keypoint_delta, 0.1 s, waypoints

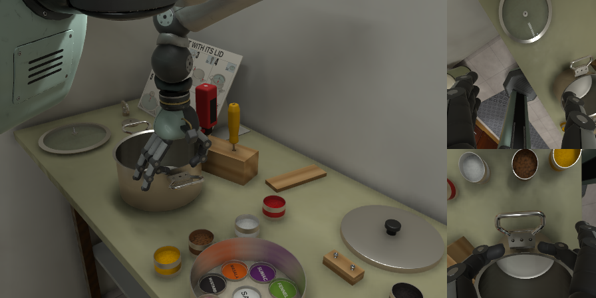R -91 466 775, 2 100 0, -87 2 -50, 45, tips 0 -33 130, 23 86 141, 0 30 131, -23 87 140. L -431 295 973, -1 100 0, 100 1 8, 126, tips 0 76 145, 23 -74 147, 0 -74 147, -23 -74 147. Base. Camera 588, 0 47 88, 100 0 0

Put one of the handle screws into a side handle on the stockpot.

R501487500502500501494500497t500498500i500514490m500502500r500513490 L501500500 B500500500
